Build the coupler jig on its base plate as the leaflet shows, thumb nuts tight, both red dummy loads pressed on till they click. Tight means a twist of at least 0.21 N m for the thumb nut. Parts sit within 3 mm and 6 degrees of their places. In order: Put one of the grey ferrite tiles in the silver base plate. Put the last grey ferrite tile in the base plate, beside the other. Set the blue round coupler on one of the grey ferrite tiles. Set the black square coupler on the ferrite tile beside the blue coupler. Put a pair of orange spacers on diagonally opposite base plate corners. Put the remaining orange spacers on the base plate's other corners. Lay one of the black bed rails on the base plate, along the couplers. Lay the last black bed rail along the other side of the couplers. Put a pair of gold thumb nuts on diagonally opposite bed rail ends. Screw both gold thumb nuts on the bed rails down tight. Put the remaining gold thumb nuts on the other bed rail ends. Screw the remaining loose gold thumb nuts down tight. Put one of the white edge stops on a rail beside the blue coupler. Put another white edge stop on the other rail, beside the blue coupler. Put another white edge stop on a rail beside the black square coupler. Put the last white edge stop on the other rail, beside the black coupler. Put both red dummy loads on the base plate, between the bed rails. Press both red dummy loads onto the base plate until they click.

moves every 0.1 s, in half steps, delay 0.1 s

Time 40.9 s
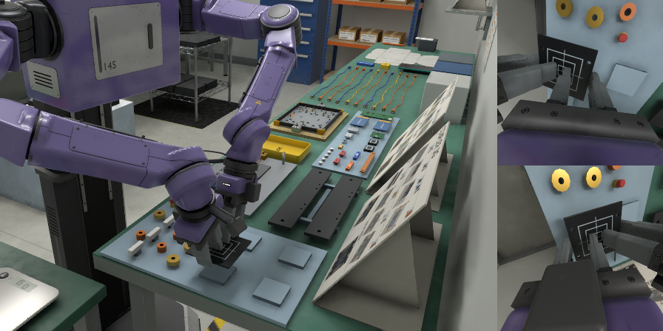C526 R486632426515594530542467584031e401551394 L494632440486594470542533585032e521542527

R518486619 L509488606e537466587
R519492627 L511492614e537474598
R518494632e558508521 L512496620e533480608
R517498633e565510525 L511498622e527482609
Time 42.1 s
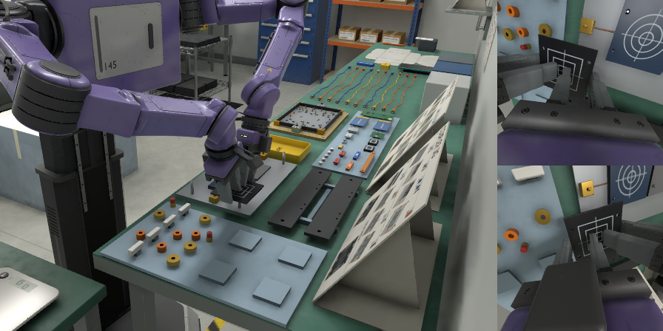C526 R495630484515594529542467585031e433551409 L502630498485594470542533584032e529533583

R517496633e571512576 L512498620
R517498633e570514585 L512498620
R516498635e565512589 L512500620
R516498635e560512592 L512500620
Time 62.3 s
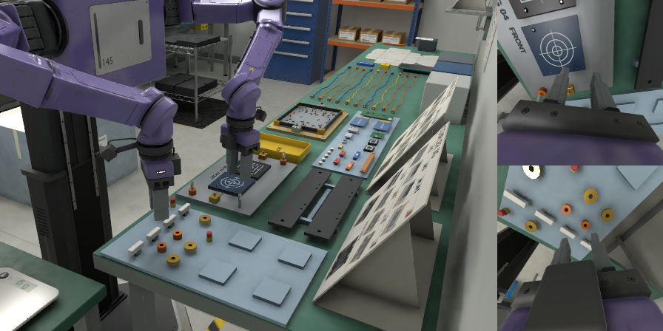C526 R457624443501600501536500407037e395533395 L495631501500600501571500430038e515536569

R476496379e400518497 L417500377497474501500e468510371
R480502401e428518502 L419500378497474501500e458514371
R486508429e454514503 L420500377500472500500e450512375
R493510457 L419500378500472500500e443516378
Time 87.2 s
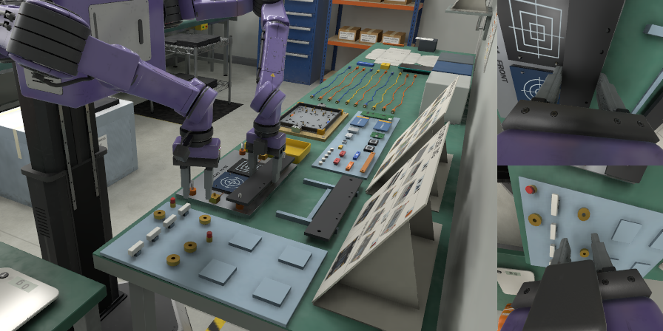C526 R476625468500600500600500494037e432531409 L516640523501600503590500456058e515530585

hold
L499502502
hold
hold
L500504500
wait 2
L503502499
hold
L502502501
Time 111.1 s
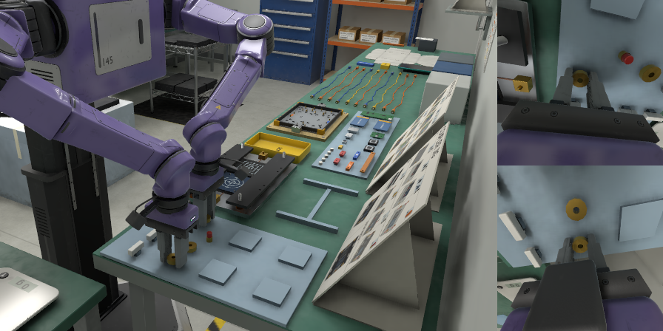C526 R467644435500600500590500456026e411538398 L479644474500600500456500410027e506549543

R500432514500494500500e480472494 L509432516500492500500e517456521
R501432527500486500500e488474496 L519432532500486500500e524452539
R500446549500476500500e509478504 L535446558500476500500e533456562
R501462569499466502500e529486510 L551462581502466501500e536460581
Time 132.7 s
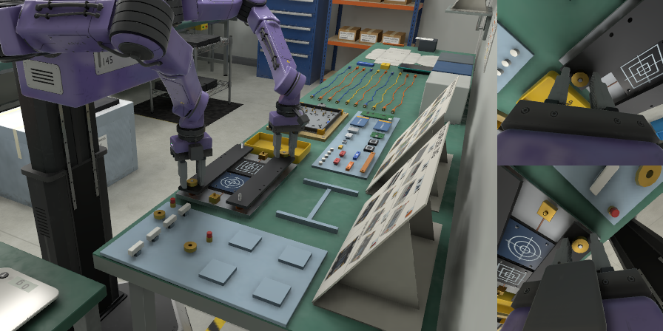C526 R469638505500600499409500459035e456530442 L531638556500600500403500476035e502539620

R500500500
R500500500500492500500 L500498500500492500500
R499500502500456500500e498510492 L500498500500456500500
R500500500500414500500 L500498500500414500500
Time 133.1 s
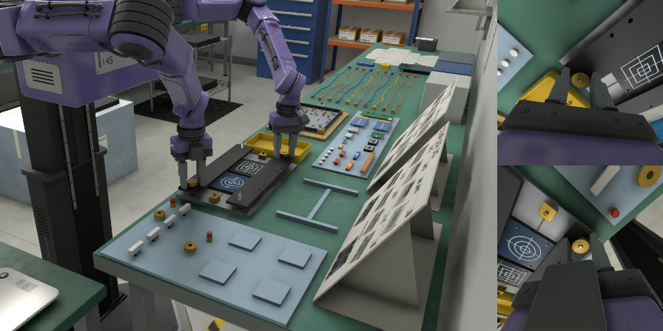C526 R469638505500600499409500458035e456530442 L531638556500600500403500474035e502539620

R500500500500378500500e495522482 L499500497500378500500
R500500500500362500500 L499500497500362500500
R499500502500356500500e496524485 L498500499500358500500
R500500500500356500500e494522484 L500500500500356500500e502496501
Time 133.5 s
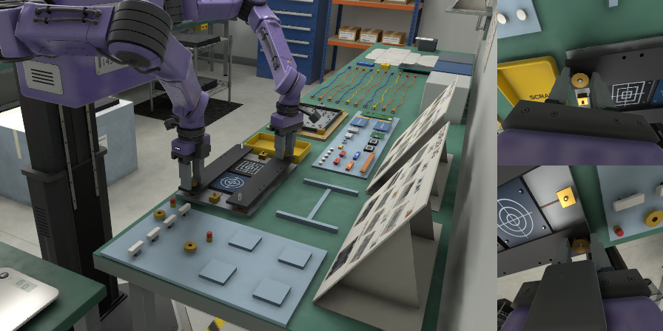C526 R469638505501600500459500409035e456534439 L531638555500600500444500417035e502538620

R500500500499356502500 L500500500500356500500
R498500499499356502500e494522484 L500500500500354500500
R500500500499356502500 L500500500500354500500
R498500499500354500500e495522489 L500500500500354500500
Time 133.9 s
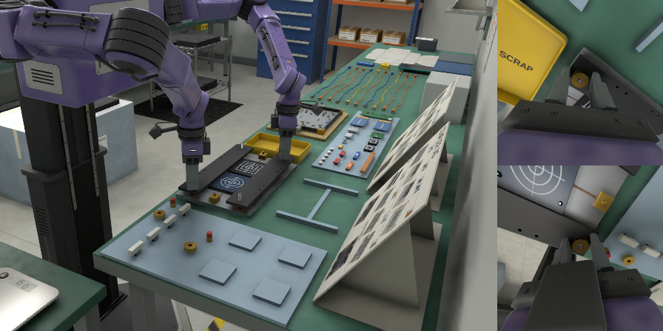C526 R469638505500600500536500407035e455537437 L532638556500600500519500402035e502537620

R500500500500354500500e495518489 L500500500500356500500e502494497
R500500500500354500500e495518487 L500498500500356500500
R500500500500356500500 L499500502500356500500
R500500500498356499500e495516489 L500500500500354500500
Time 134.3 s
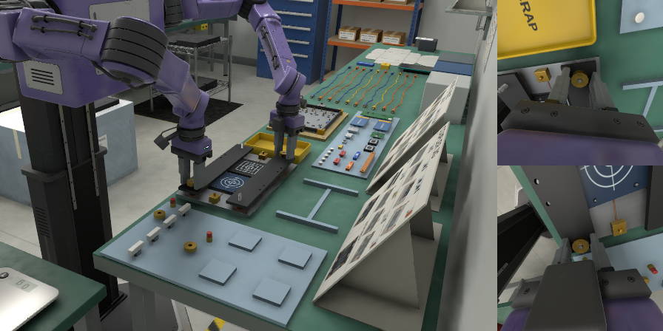C526 R469638505500600500591500459035e454540435 L532638556500600500583500444035e502536619

R500500500498356499500 L500500500500354500500
R500500500500354500500e496518492 L500500500500354500500e502492497
R500500500500354500500e494518488 L498500499499356502500
R500500500500354500500 L498500499499356502500e501498498
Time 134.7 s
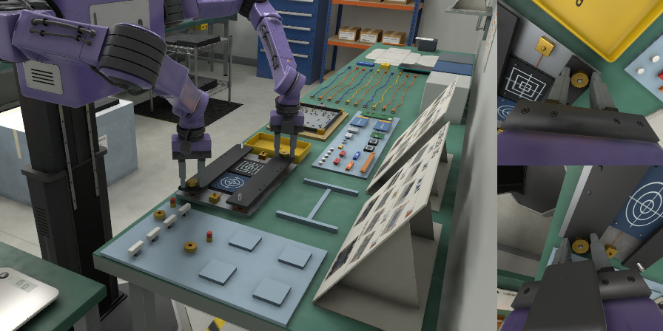C526 R469638505500600500593500536035e454542434 L532638556501600500598499519035e503535618

R500500500500356500500 L500498500499356502500
R498500499498356499500e496514495 L500500500500354500500
R500498500498356499500e496514495 L500498500500354500500
R500498500500356500500 L500500500500356500500
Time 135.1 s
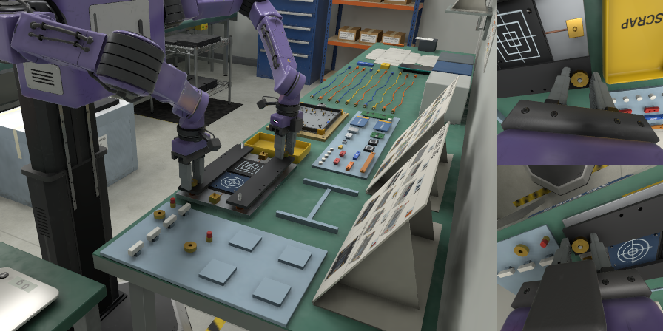C526 R469638505500600500549500587035e453544433 L532638556500600500564500577035e503534618

R500500500500354500500e495516497 L500500500500356500500e504492491
R500500500500354500500e495516494 L500500500500356500500
R500500500500354500500 L500500500500354500500
R500500500500356500500e493516493 L500500500500354500500e503490492
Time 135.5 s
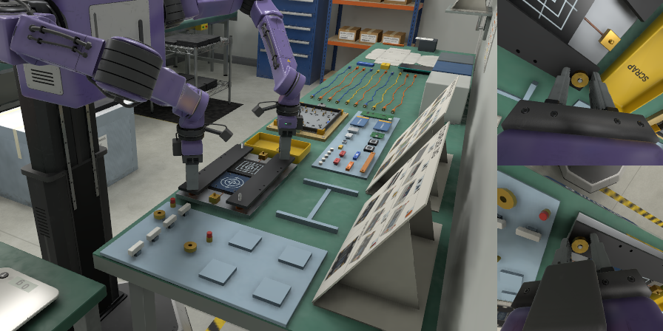C526 R469638505500600500464500593035e452547432 L532638556500600500481500598035e504532616

R500500500500356500500 L500498500500354500500
R500500500500362500500e495516494 L498500499499362502500e502492497
R500500500500398500500 L498500499500400500500
L500500500500442500500
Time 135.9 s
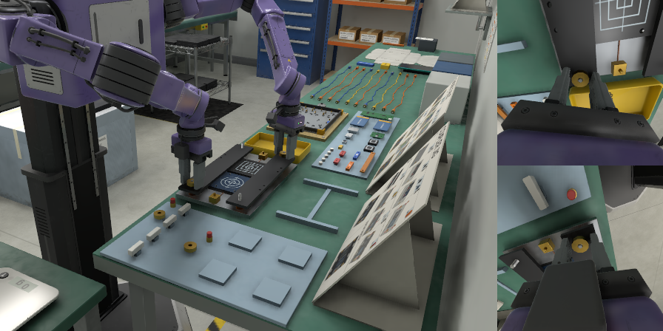C526 R469638505500600500411500545035e451549431 L532638555500600500420500560035e504530615

hold
R500500500500494500477 L500500500500494500477
hold
hold
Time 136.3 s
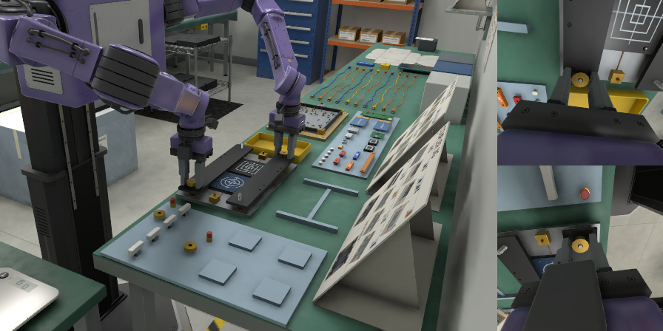C526 R469638505500600500406500535025e451549431 L532638556500600500414500551025e505530615

hold
R500500500500508500500 L498500499500508500500
R500500500500544500500e502496501 L498500499500544500500
R500500500500586500500e502496501 L498500499500586500500
R498500499500622500500 L498500499500620500500
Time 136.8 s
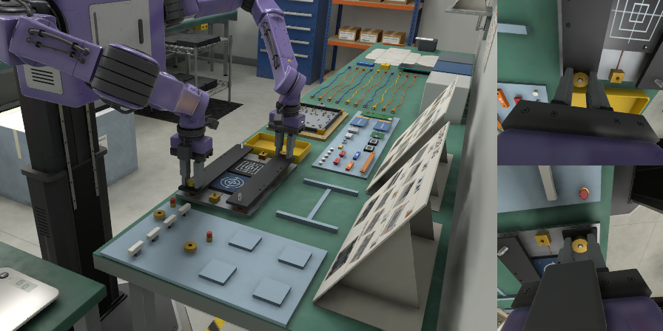C526 R469638505500600500411500545025e451548431 L532638556500600501420500560025e504531615

R498500499500638500500e503488502 L498500499500638500500
R498500499500642500500 L498500499500644500500
R498500499500644500500e504488505 L498500499500644500500e495516511
R497500501500644500500 L498500499500644500500
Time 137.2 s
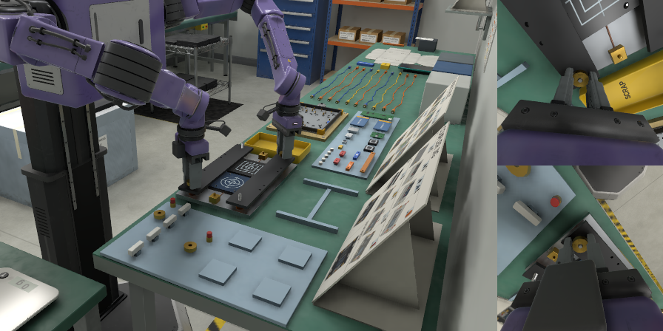C526 R469638505500600500463500593025e452546432 L532638556500600500480500598025e504532616

R497500501500646500500e504490505 L498500499500644500500
R497500501500646500500 L500500500500646500500
R497500501500646500500e504490505 L500500500500646500500
R499500502500644500500 L500500500500646500500
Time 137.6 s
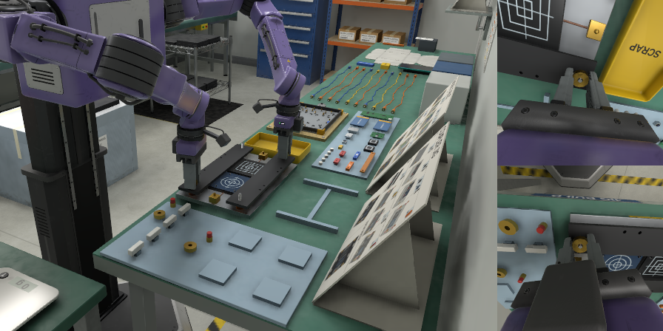C526 R469638505500600500539500592025e453544433 L532638555500600500555500584025e503534618

R499500502500644500500e504490508 L500500500500646500500e498510503
R499500502501644498500 L500500500500646500500
R499500502501646498500e503490507 L500500500500644500500e498510503
R499500502501646498500 L500500500500644500500
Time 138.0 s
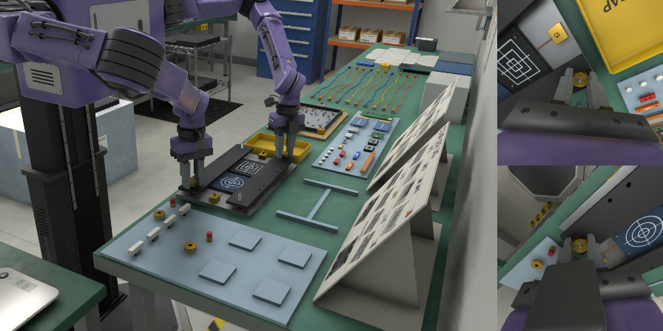C526 R469638505500600500593500538025e454542434 L532638555500600500598500520025e503535618

R499500502501646498500e502488508 L500500500500644500500e498510503
R499500502501646498500 L500500500500646500500
R499500502501644498500e504488508 L500500500501646498500
R499500502501644498500 L500500500501646498500
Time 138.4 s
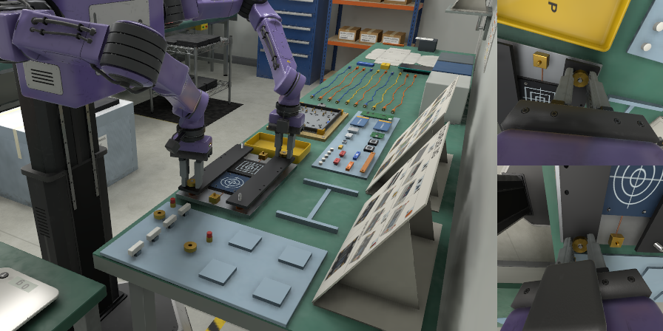C526 R469639505500600499592500461025e454539436 L531638555500600500584500445025e503536619

R499500502501644498500e504488508 L500500500501644498500e497510505
R500500500501646498500 L500500500501644498500
R502502501501646498500e505484511 L500500500500644500500
R502502501501646498500 L500500500500646500500e498508503
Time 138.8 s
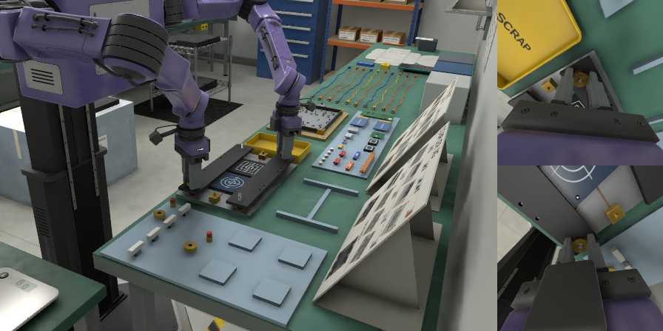C526 R468639505500600499537499407025e455537437 L531638556500600500521500402025e502537620

R500502500501646498500 L500500500500646500500
R500502500501644498500e503484509 L500500500500646500500
R500502500501644498500 L500500500500646500500
R500502500501644498500e504482512 L500500500500646500500
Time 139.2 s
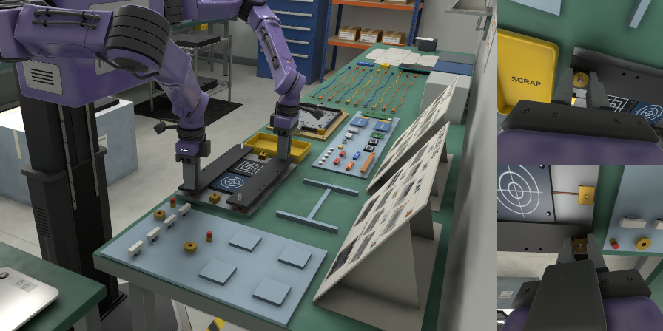C526 R468639505500600499470500405025e456535439 L531638556500600500454500411025e502538620

R500502500501638498500 L500500500500638500500
R500502500501602498500 L501500498500600500500
R501502498501560498500 L501500498500558500500
hold
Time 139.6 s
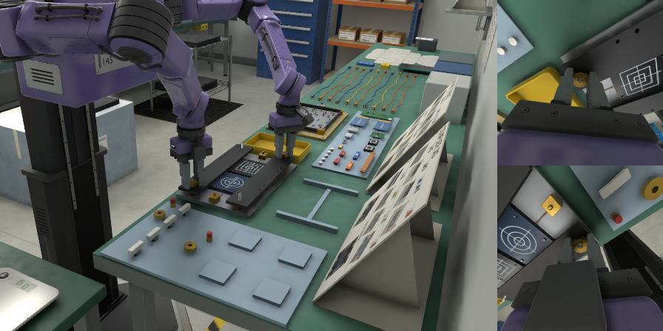C526 R469639506500600499411500454025e456531442 L531638556500600500405500470025e502538620

hold
hold
hold
R501500498500498500510 L500500500500500500510
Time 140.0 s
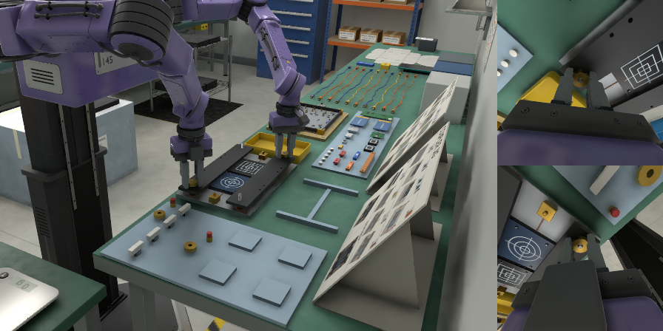C526 R469639506500600500409500459025e457531442 L531638556500600500403500475025e502538620

hold
L500500500
R500500500
R499500502500476500500e498510492 L500500500500476500500e499506504
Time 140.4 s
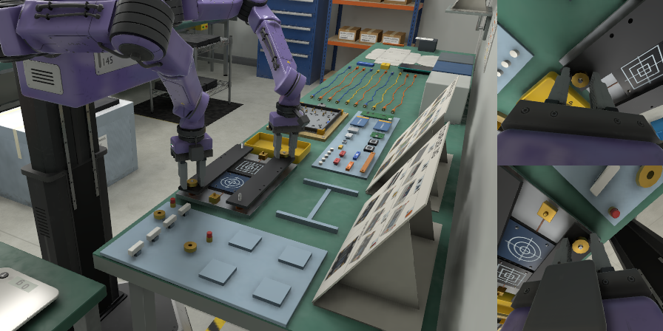C526 R469639505500600499409500459035e457531442 L532638556500600500403500476035e502538620

R499500502500436500500 L500500500500434500500
R500500500500394500500e495522482 L500500500500394500500
R500500500500368500500 L500500500500368500500
R500500500500358500500e494526481 L498500499500360500500
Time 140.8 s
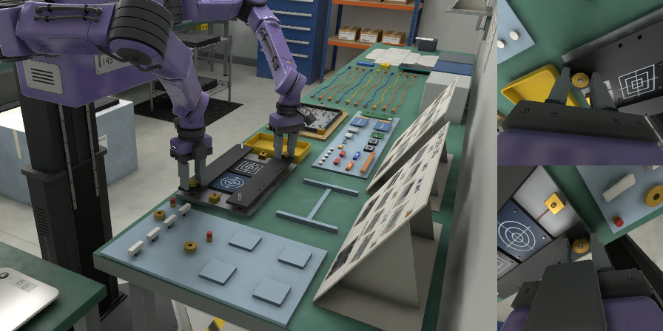C526 R469639506500600500435500424035e456533440 L532638556500600500423500437035e502539620

R500500500500356500500 L498498499500356500500
R498500499500356500500e494522481 L498500499500356500500
R498500499500356500500 L500498500500354500500
R498500499499356502500e496518488 L500500500500356500500e503492495
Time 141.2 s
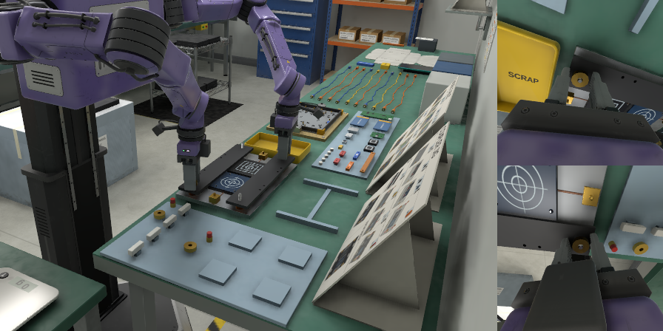C526 R469639506501600500507500400035e455536437 L531638555500600500490500401035e502537620

R500500500499356502500 L500500500500356500500
R500500500497354501500e497520491 L500500500500356500500
R502500501500354500500 L500500500500354500500
R500500500500354500500e494520488 L500500500502354501500e502496497
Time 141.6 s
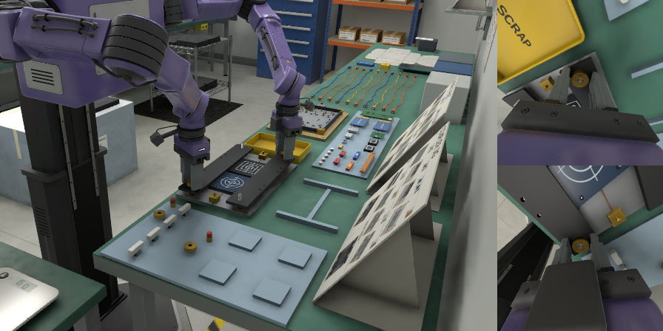C526 R469639505500600500576500435035e455539436 L532638556500600500563499422035e502536619

R500500500500356500500 L500500500502354501500
R501500498500356500500e494520488 L500500500500356500500
R500500500500356500500 L500500500500356500500
R500500500500354500500e494518488 L500500500500356500500e501494498
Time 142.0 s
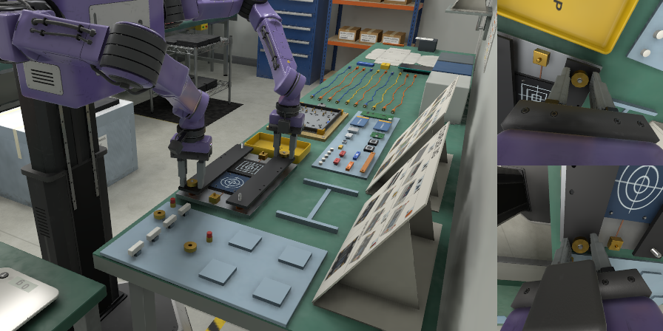C526 R469639505500600500600500507035e454542434 L532638556500600500599500489035e503535618

R500500500498354499500 L500500500500354500500
R500500500500354500500e496516495 L498500499500354500500
R500500500500356500500e494518491 L498500499500354500500
R500500500500356500500 L498500499500356500500
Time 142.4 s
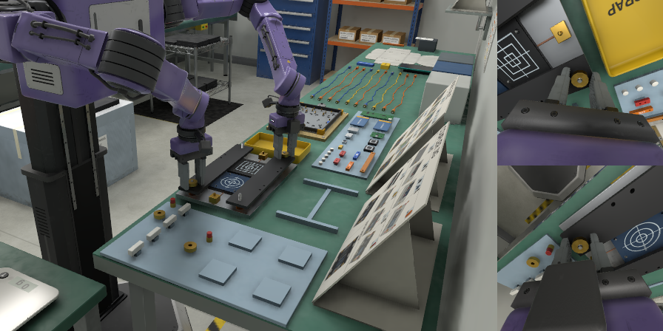C526 R469639505500600500565500576035e453544433 L531638556500600500577500563035e503534618

R500500500500356500500e494516491 L500498500500356500500
R498500499500354500500 L500500500500356500500e501492498
R498500499500354500500 L500500500498354499500
R500500500500356500500e496510495 L500500500498354499500
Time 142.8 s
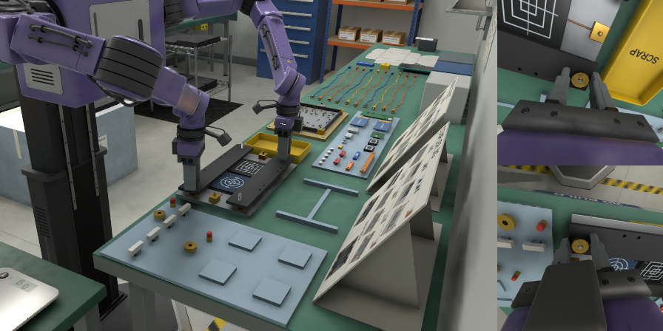C526 R469639505500600500493500600035e452546432 L531638555500600500510500599035e504533617

R500500500500356500500e496510495 L500500500500354500500
R500500500500356500500e495516494 L500500500500356500500
R500500500500354500500 L500500500500356500500
R500500500500378500500e496510495 L500498500500380500500
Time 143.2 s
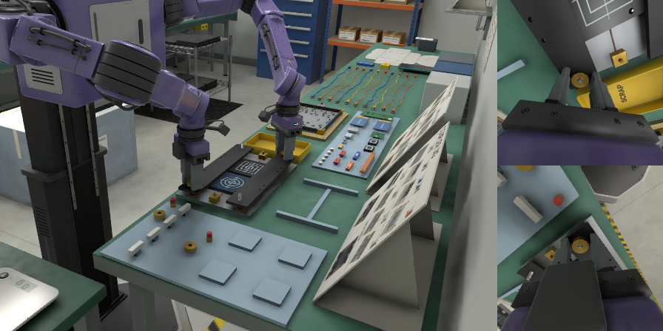C526 R469639505500600500424500566035e452548432 L532639556500600500437500578035e504531615

R500500500500420500500 L500498500500420500500
hold
L500500500
R500500500500498500477 L500500500500498500477
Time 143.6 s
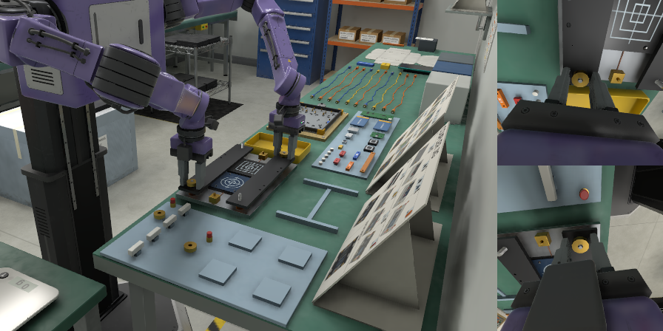C526 R469639505500600500407500536035e451549431 L532638556500600501414500551035e505530615

hold
hold
hold
R500500500500520500500 L498500499498524499500
R500500500500558500500e500500500 L498500499498564499500e495510511
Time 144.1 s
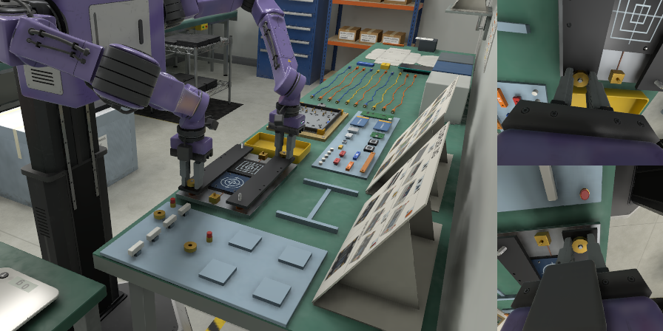C526 R469639505500600500407500536025e451549431 L532638556500600501414500552025e505530615

R500500500501594498500 L498500499500606500500
R500500500501618498500e502492501 L498500499500632500500
R500500500501626498500 L498500499500642500500
R500500500500628500500e504490505 L498500499500644500500e494514513
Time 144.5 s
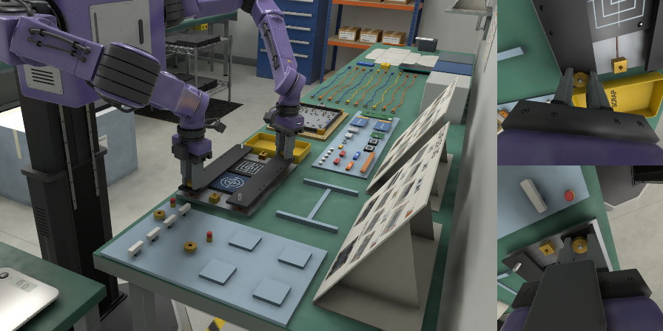C526 R469639505500600500433500575025e452547432 L532638556500600500452500588025e504532616

R500500500500628500500 L498500499500644500500
R500500500500630500500e504492505 L498500499500644500500
R499500502500630500500e504492505 L498500499500646500500
R499500502500630500500 L500500500500646500500
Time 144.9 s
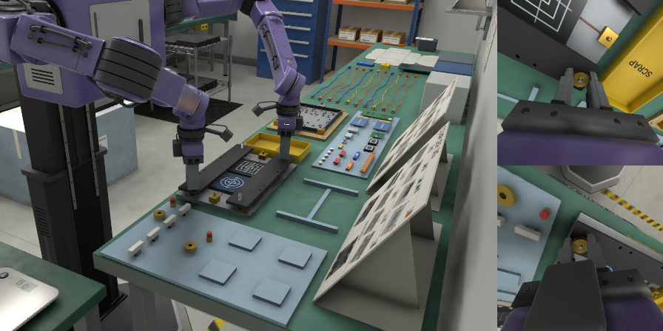C526 R469639505500600500488500599025e452546432 L532638556500600500518500598025e504533617

R499500502500628500500e504490505 L500500500500646500500
R499500502500628500500 L500500500500644500500
R499500502500630500500e504490508 L500500500500644500500e498510503
R499500502500630500500e504490508 L500500500500644500500
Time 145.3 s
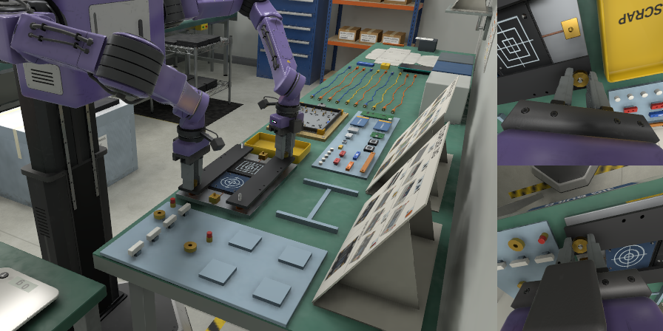C526 R469639505500600500562500579025e453544434 L532638555500600500588500548025e503534618

R499500502501630498500 L500500500500646500500
R499500502501630498500e504490505 L500500500500646500500e497510508
R499500502501630498500 L500500500500646500500
R499500502500630500500e504490508 L500500500501644498500
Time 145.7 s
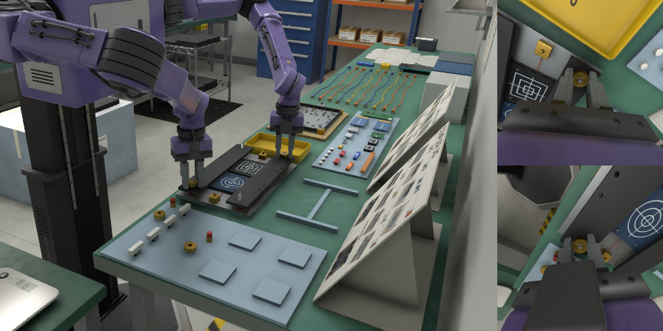C526 R469639505500600500598500520025e454542434 L531638555500600500596500472025e503536619

R499500502500628500500 L500500500501644498500
R499500502501628498500e504488505 L500500500501644498500
R499500502501628498500 L500500500501646498500
R500500500501630498500e502490504 L500500500500646500500
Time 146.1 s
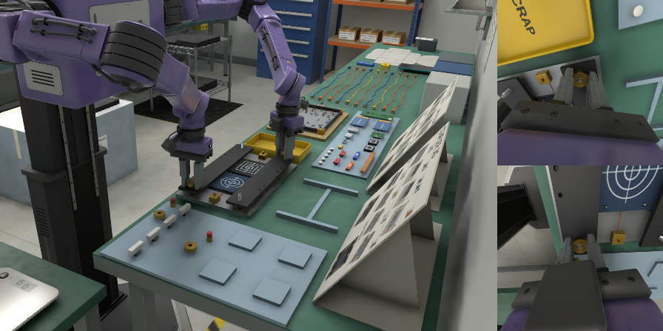C526 R469639505500600500588500452025e454540436 L531639555500600500548500412025e502537619

R500500500501630498500 L500500500500646500500
R500500500501630498500e503490509 L500500500500646500500e498506506
R500500500501630498500 L500500500500644500500
R500500500500628500500e503488507 L500500500500644500500
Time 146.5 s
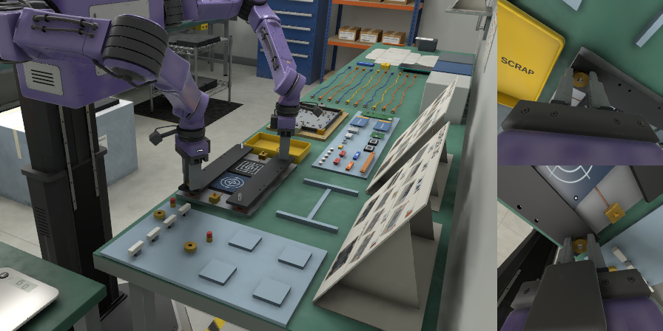C526 R469639505500600500536500407025e455537437 L531639556500600500472500404025e502538620

R500500500501628498500 L500500500500644500500
R500500500501628498500e503488509 L500500500500646500500
R500500500501608498500 L500500500500622500500
R500500500500572500500 L501500498500580500500
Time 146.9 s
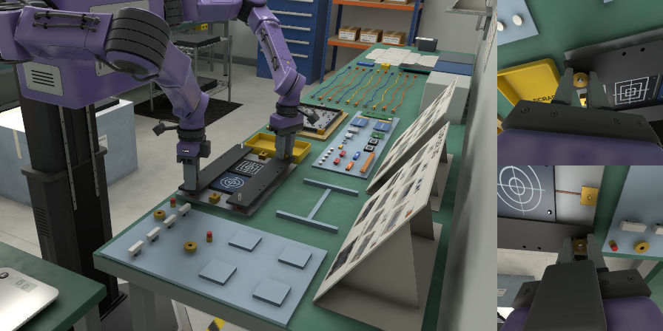C526 R469639505500600500468500405025e456535439 L531639556500600500412500452025e502539620

hold
hold
L501500498500504500500
hold
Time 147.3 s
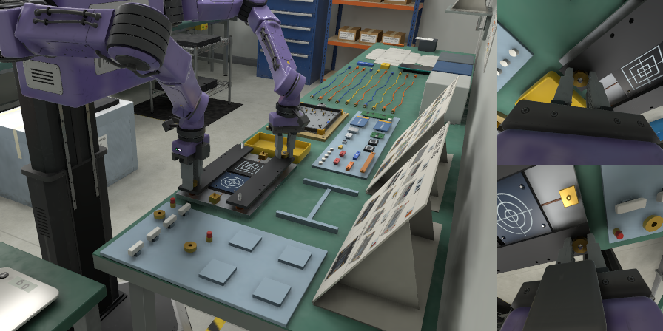C526 R469639505500600500448500415025e456534439 L531639556500600500403500475025e502539620

hold
L500500500500500500510
hold
hold
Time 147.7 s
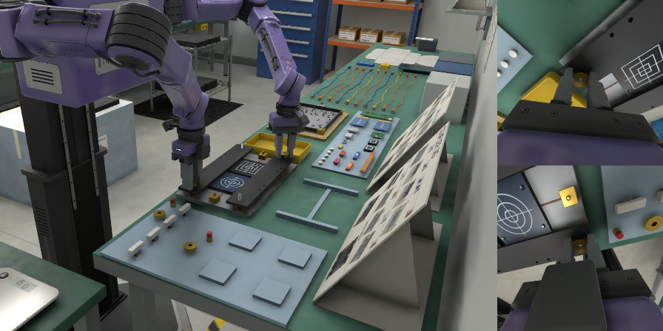C526 R469639505500600500447500415025e456534439 L531639556500600500403500476035e502539620

L500500500
L500500500500492500500
L500500500500456500500e501504503
L500500500500414500500
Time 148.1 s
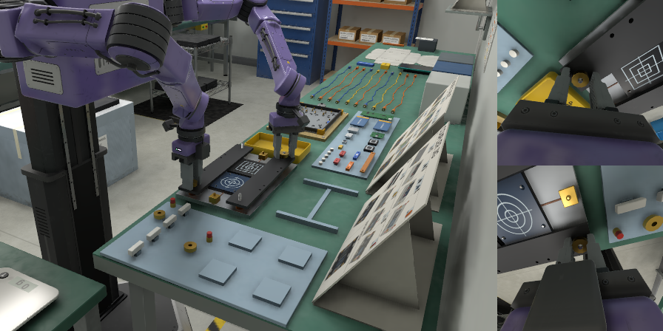C526 R469639505500600500447500415025e456534439 L532639556500600500404500471035e502539620

L500500500500378500500
L500500500500362500500
L498500499500356500500e502496497
L498500499500356500500
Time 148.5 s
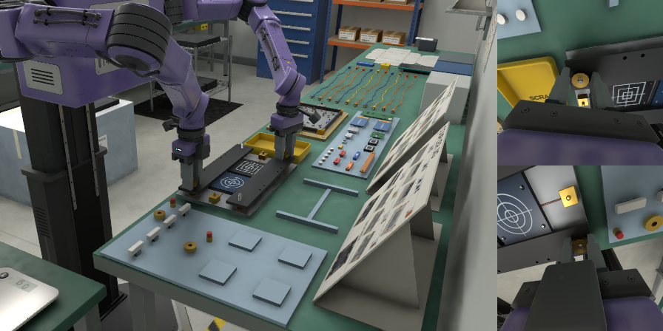C526 R469639505500600500447500415025e456534439 L532639556500600500436500423035e502538620

L500500500500356500500
L500500500500356500500e502496497
L500500500500354500500
L500500500500354500500
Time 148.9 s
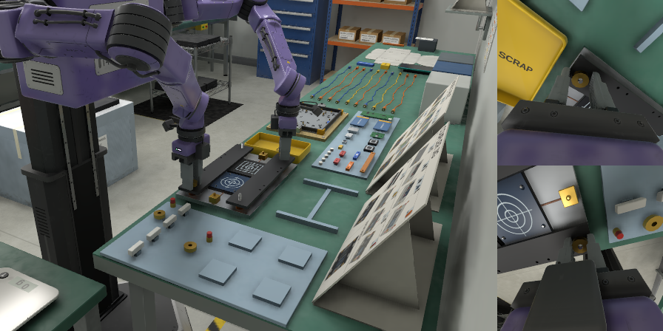C526 R469639505500600500448500415025e456534439 L531639556500600500519500402035e502537619

L500500500500354500500e502496497
L500500500500356500500
L500500500502356501500
L500500500502356501500e503496495
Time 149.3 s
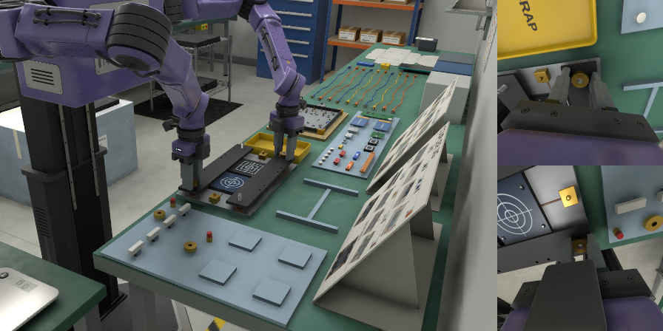C526 R469639505500600500448500415025e456534439 L531639556500600500577500436035e503537619

L500498500500354500500
L500500500500362500500
L500500500500398500500
L498500499500442500500
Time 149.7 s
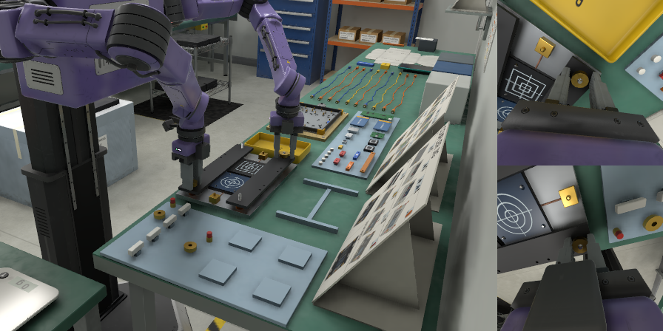C526 R469639505500600500448500415025e456534439 L532639556500600500599500514035e503535618

hold
L498500499500494500477
L500500500
hold
